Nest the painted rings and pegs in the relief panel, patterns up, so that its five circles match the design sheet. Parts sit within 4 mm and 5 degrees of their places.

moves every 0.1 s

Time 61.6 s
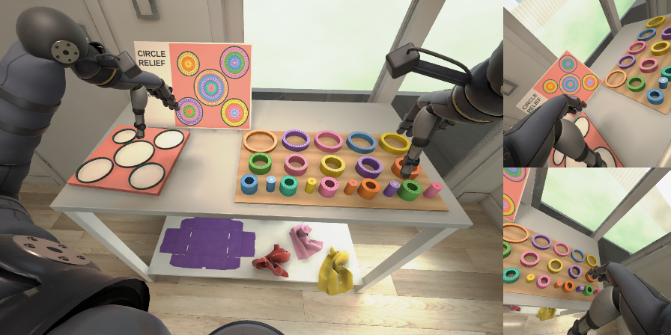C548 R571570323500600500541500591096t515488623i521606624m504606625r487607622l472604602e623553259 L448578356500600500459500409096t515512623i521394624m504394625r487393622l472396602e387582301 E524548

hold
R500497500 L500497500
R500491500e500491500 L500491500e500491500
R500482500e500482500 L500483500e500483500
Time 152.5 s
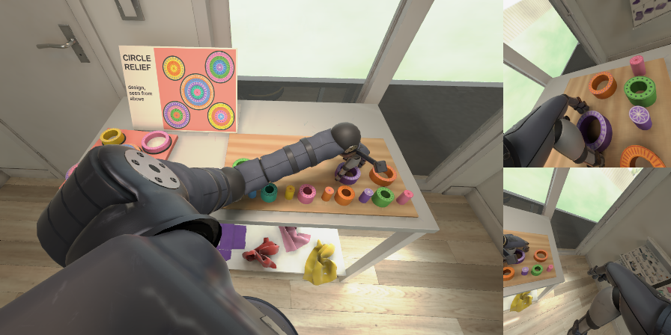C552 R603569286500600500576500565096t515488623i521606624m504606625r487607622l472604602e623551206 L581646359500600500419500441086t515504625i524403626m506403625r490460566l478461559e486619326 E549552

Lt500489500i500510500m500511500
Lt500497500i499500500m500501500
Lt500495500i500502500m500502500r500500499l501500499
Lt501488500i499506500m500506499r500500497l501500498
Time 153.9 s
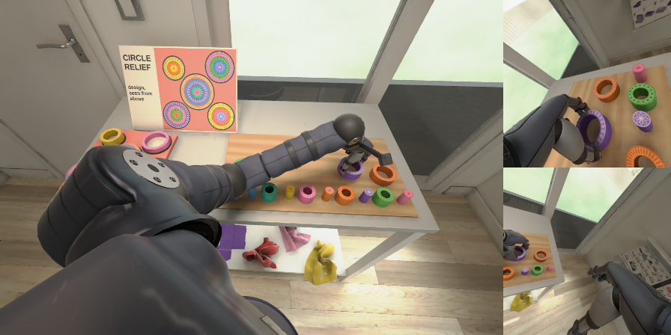C552 R603569286500600500576500565096t515488623i521606624m504606625r487607622l472604602e623551206 L581637359500600500419500441067t515494625i524411626m506411625r490459558l478459552e487617328 E549552

L500476500
L500492500r500499499l500499499
hold
L500500500
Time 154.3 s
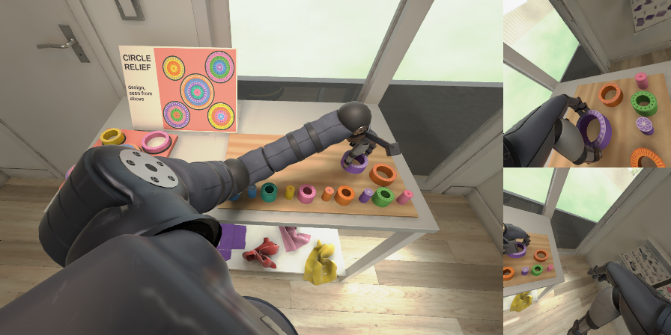C552 R603569286500600500576500565096t515488623i521606624m504606625r487607622l472604602e623551206 L581631359500600500419500441067t515494625i524411626m506411625r490459556l478458551e489615329 E549552

L497500501r500498499
L486500505500498500500
L473500510500496500500
L459501515500494500500
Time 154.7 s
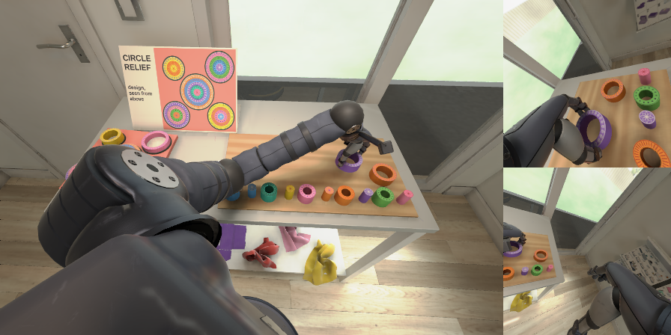C552 R603569286500600500576500565096t515488623i521606624m504606625r487607622l472604602e623551206 L575631361500600500421500439067t515494625i524411626m506411625r490457556l478458551e484616330 E549552

L449501517500493500500
L445501517500492500500
L445500517500491500500
L445501516500491500500
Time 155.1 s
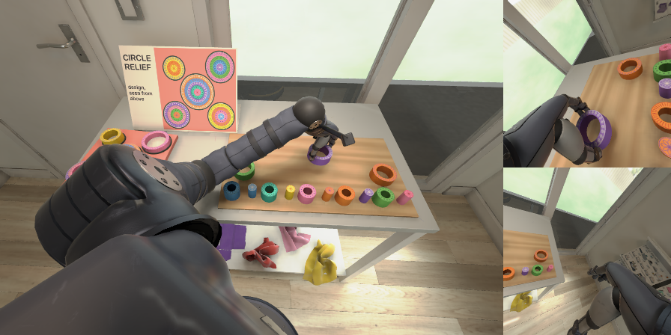C552 R603569286500600500576500565096t515488623i521606624m504606625r487607622l472604602e624551206 L553632368500600501429501430067t515493625i524411626m506411625r490457556l478458551e465618330 E549552

L445501515499490501500
L445501514499490501500e454493495
L445501513500490500500
L444501512500489501500
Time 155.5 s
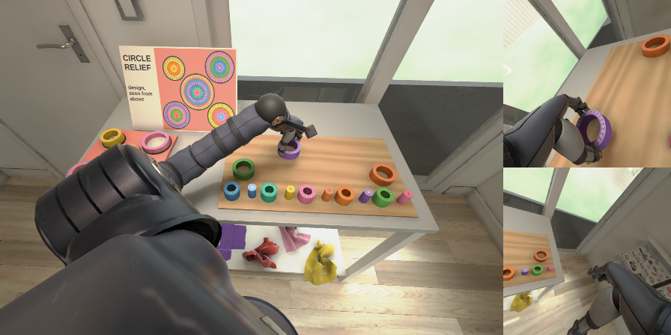C552 R603569286500600500576500565096t515488623i521606624m504606625r487607622l472604602e623552205 L529632375501600500440500420067t515493625i524411626m506411625r490457556l478458551e445616327 E549552

L444501510500488501500
L444501510500488501500
L444501509500488500500
L444501508500488500500
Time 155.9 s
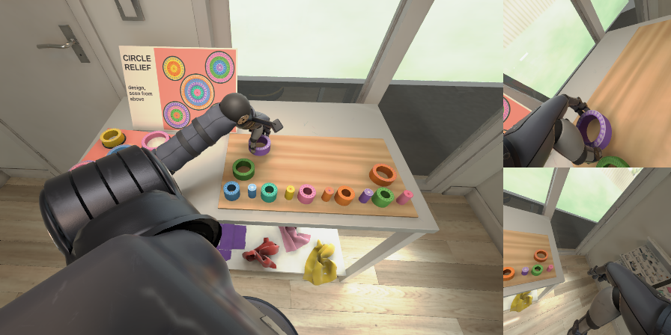C552 R603569286500600500576500565096t515488623i521606624m504606625r487607622l472604602e623552205 L505633379501600500455500411067t515493625i524411626m506411625r490457556l478458551e428613319 E549552

L443501507500488501500
L443501505500488501500
L444501504500487501500
L444502504499487501500
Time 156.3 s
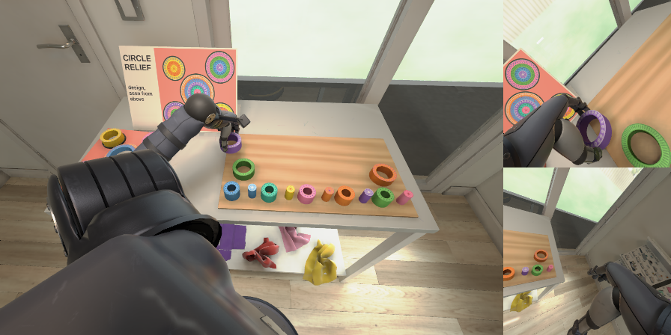C552 R603569286500600500576500565096t515488623i521606624m504606625r487607622l472604602e624552206 L480633381500600500472501404067t515493625i524411626m506411625r490457556l478458551e417612307 E549552

L443502503499487501500
L443502502500487501500
L443501500500487501500
L443501499500487500500
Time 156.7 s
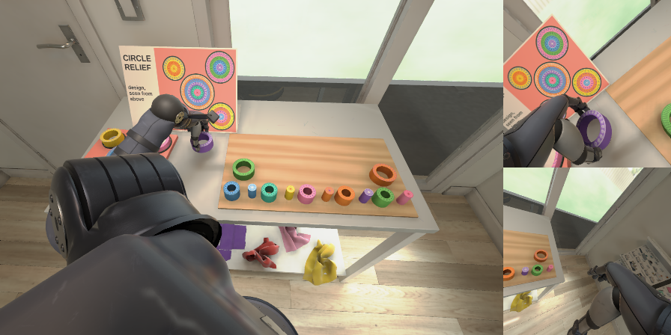C552 R603569286500600500576500565096t515488623i521606624m504606625r487607622l472604602e624552205 L456634382500600500491500400067t515493625i524411626m506411625r490457556l478458551e412612295 E549552

L443501498500487500500
L443501498500488501500t502481499
L443501497500488501500
L443501496500488501500
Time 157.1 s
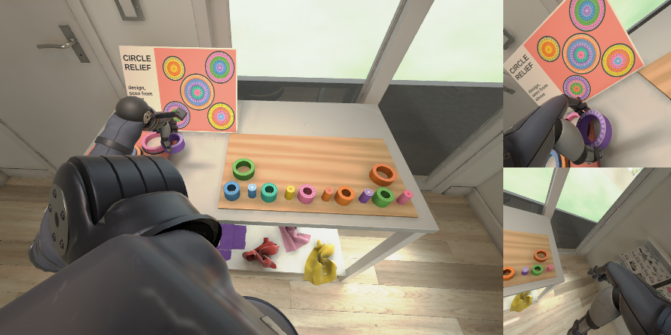C552 R603569286500600500576500565096t515488623i521606624m504606625r487607622l472604602e624552206 L431634382500600500509500400067t515494625i524411626m506411625r490457556l478458551e409612285 E549552

L444501494500489501500
L444501493500489500500
L444501493500490500500
L447501492500491501500
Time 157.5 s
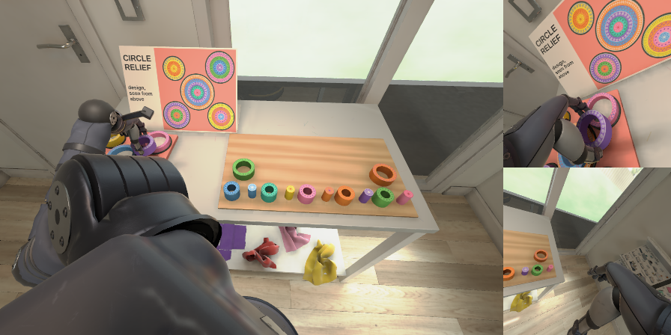C552 R603569286500600500576500565096t515488623i521606624m504606625r487607622l472604602e624552206 L407634379501600500525500403067t516494625i524411626m506411625r490457556l478458551e407610279 E549552

L452502492500491501500
L462502493500493500500
L473502495500496500500
L485502498500498501500
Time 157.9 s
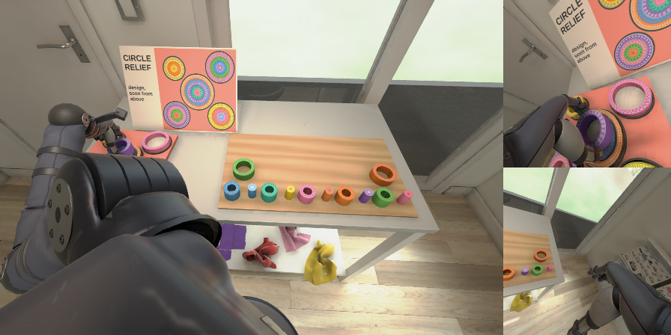C552 R603569286500600500576500565096t515488623i521606624m504606625r487607622l472604602e624552206 L390635376501600500534499406067t516494625i524411626m506411625r490457556l478458551e406609277 E549552

L495501499500499501500t500480499
hold
hold
L500502500500500501500
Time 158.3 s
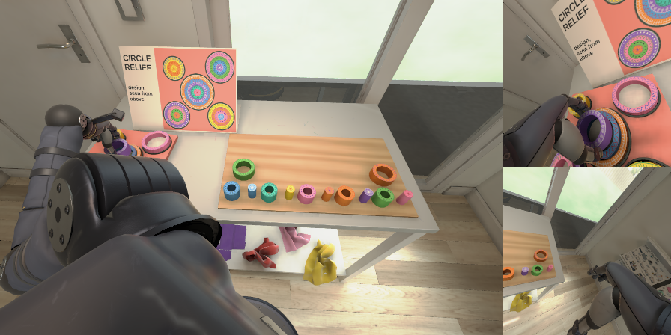C552 R603569286500600500576500565096t515488623i521606624m504606625r487607622l472604602e623552206 L389636376500600500535500406067t515494625i524411626m506411625r490457556l478458551e406608276 E549552

L499505500
L499506500500498501500
L500504500500496500500
L501503500500490500500
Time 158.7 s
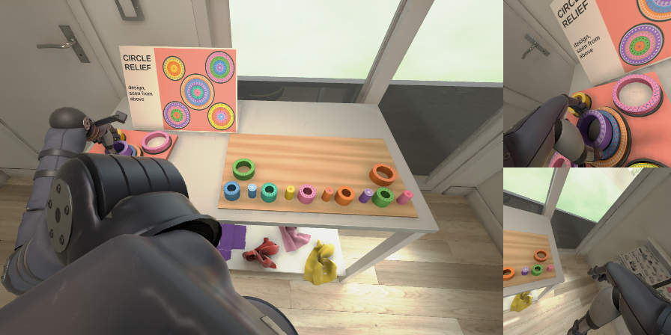C552 R603569286500600500576500565096t515488623i521606624m504606625r487607622l472604602e624552206 L389638376499600500538500407067t515494625i524411626m506411625r490457556l478458551e406609276 E549552

L501502500500484500500
L501502499500481500500
L500502500500481500500e506507507
L500503500500481500500
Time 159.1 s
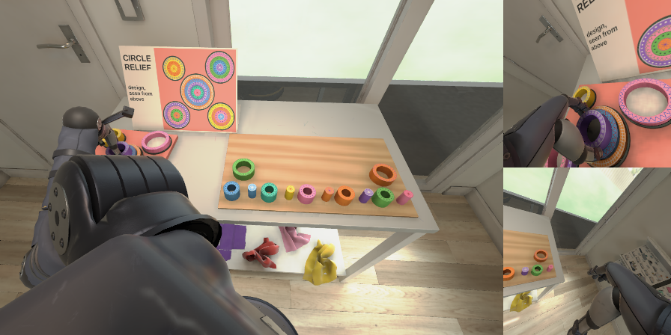C552 R603569286500600500576500565096t515488623i521606624m504606625r487607622l472604602e623551206 L389639376499600500560500420067t515494625i524411626m506411625r490457556l478458551e410613279 E549552

L500504500500482501500
L501505500500489501500
L502507500t500485499i499508500m500508499
L501506499t500495500i500503500m500503500
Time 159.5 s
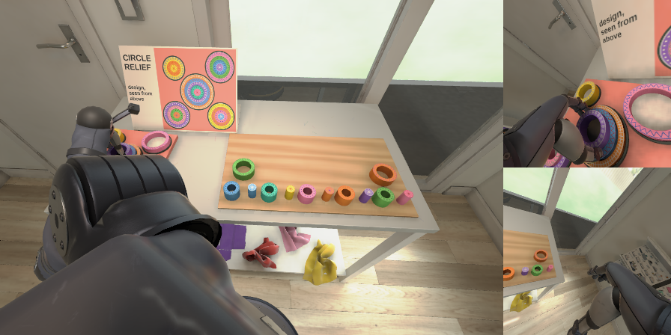C552 R603569286500600500576500565096t515488623i521606624m504606625r487607622l472604602e623551205 L389641376499600500573501431068t515494625i524411626m506411625r490457556l478458551e412615281 E549552

L500503499t500501500i500499500m500499500
L500502500t500502500i500498500m500498500
Lt500503500i500496500m500496500
Lt500504500i500496500m500496500
